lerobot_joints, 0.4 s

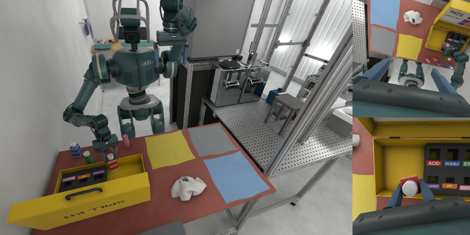R joints 39 35 -37 102 45 -98 24, 509 -217 161, 25 6 -97, 24 -97 1, 42. L joints 152 10 -132 61 -27 105 -145, 445 111 606, 0 0 -100, 0 -100 0, 110. Torso joints 480. Base. Camera 1117 -89 843, -75 26 -60, 30 95 4
{"right_j1.pos": 39.3, "right_j2.pos": 35.2, "right_j3.pos": -36.7, "right_j4.pos": 101.6, "right_j5.pos": 45.4, "right_j6.pos": -97.6, "right_j7.pos": 23.7, "right_grip.pos": 38, "left_j1.pos": 152.3, "left_j2.pos": 9.7, "left_j3.pos": -132.4, "left_j4.pos": 60.6, "left_j5.pos": -27.3, "left_j6.pos": 104.6, "left_j7.pos": -145.2, "left_grip.pos": 100, "t1.pos": 479.9, "forward.pos": 0.0, "left.pos": 0.0, "turn_left.pos": 0.0}

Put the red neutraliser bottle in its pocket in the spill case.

{"right_j1.pos": 44.3, "right_j2.pos": 33.1, "right_j3.pos": -35.2, "right_j4.pos": 87.9, "right_j5.pos": 42.6, "right_j6.pos": -95.1, "right_j7.pos": 24.5, "right_grip.pos": 27, "left_j1.pos": 152.3, "left_j2.pos": 9.7, "left_j3.pos": -132.4, "left_j4.pos": 60.6, "left_j5.pos": -27.3, "left_j6.pos": 104.6, "left_j7.pos": -145.2, "left_grip.pos": 100, "t1.pos": 479.9, "forward.pos": 0.0, "left.pos": 0.0, "turn_left.pos": 0.0}
